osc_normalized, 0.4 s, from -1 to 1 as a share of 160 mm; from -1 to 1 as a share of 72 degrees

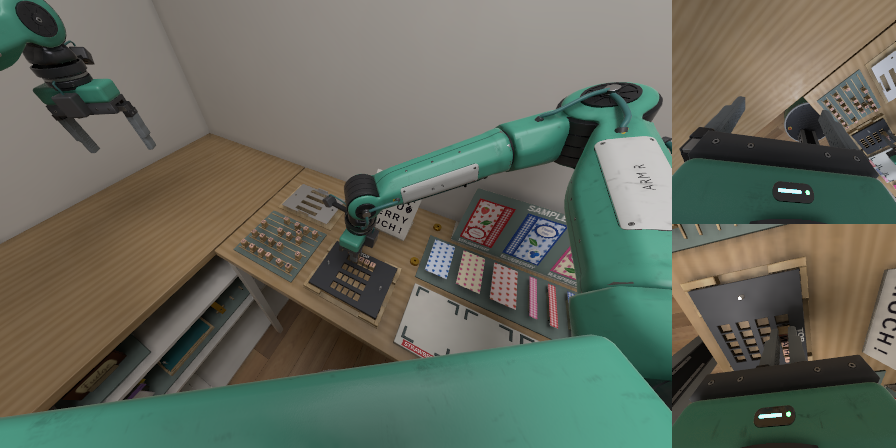R 456 -101 49, 0 0 -100, 80 -59 0, 13. L 644 413 298, 0 0 -100, 0 -100 0, 110. Camera 133 -8 563, 64 -8 -76, -12 -99 0

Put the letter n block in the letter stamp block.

[0.000, 0.000, -0.036, 0.000, 0.000, 0.000, 0.85, 0.000, 0.001, 0.000, 0.000, 0.000, 0.000, -1.00]
